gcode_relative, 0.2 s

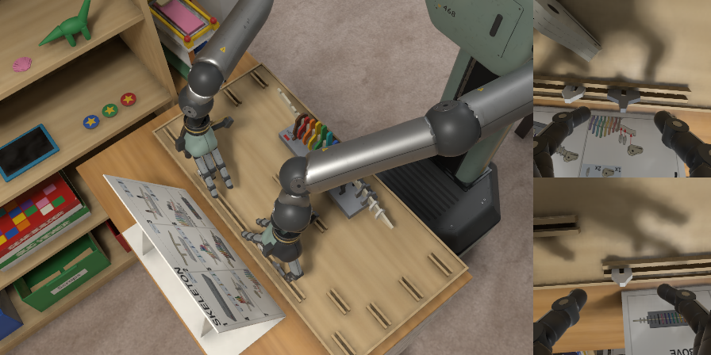R 748 -236 73, 18 3 -98, -2 100 3, 72, tips 0 -46 145, 23 100 131, 0 44 146, -23 102 129. L 748 90 76, 17 -2 -99, 0 100 -2, 65, tips 0 43 145, 23 -103 129, 0 -40 146, -23 -97 134. Base. Camera 971 438 1258, -25 -40 -88, -79 61 -5

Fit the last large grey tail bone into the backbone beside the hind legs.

T1 G91 G1 X-0.4 Y1.4 Z-0.1 A0.0 B0.0 C0.0 S72.7
T2 G91 G1 X-1.6 Y0.8 Z0.0 A0.0 B0.0 C0.0 S65.3
